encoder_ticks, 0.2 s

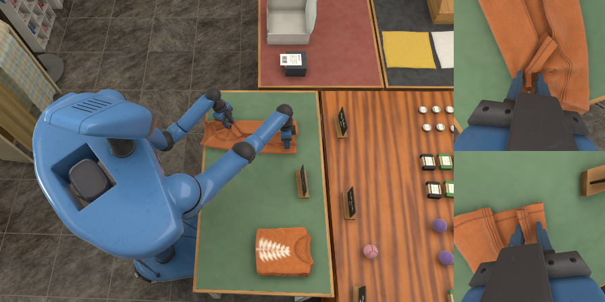R joints -12 59 23 -15 -88 55, 691 -144 29, -6 -27 -96, -66 -71 24, 28. L joints -2 16 99 20 -106 -65, 546 131 36, 12 -33 -94, -96 -29 -2, 28. Torso joints 619. Base. Camera -10 -641 1699, 24 36 -90, 77 -64 -5
1912,2718,2306,1880,1043,2674,28,2030,2230,3175,2271,842,1311,28,619,0,0,2048

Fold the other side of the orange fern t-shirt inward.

1915,2654,2454,1897,995,2652,28,2028,2238,3187,2262,827,1332,28,619,0,0,2048
